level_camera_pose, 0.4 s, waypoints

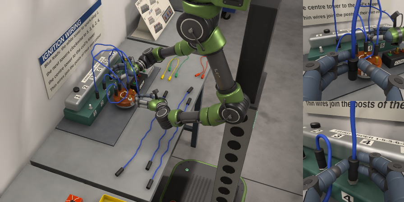R -218 1303 1618, -98 18 -10, -12 -11 99, 10, tips 0 -14 144, 12 14 146, -12 13 146. L -62 1252 1372, -75 17 64, 66 14 74, 10, tips 0 14 144, 12 -13 146, -12 -14 145. Base. Camera 1420, 0 68 73, 100 0 0
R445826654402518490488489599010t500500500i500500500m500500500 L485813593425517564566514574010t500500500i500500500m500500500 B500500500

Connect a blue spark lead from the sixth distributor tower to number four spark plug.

R446830654402519490488489599000t500527485i500478490m500476488 L485813593425517564566514574000t500484493i500517492m500515493
